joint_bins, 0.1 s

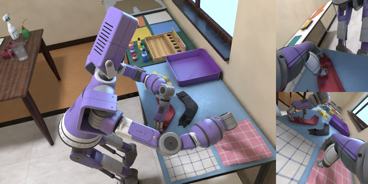R joints 93 25 -58 55 96 -83 -78, 585 -109 854, 0 0 -100, -17 99 0, 48, tips 15 15 124, 21 78 126, 4 79 125, -12 79 122. L joints 58 37 -54 114 79 -80 -63, 324 39 780, 2 -4 -100, 51 86 -2, 48, tips 15 -15 124, 21 -78 125, 4 -78 125, -12 -78 122. Torso joints 405. Base. Camera 302 -881 1876, -6 75 -66, 99 -3 -13

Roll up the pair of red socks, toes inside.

128 128 128 128 128 128 128 128 128 128 128 128 128 128 128 128 128 128 128 128 127 128 128 127 128 129 127 127 128 128 128 128 128 128 128 128 128 128 128 128 128 128 128 128
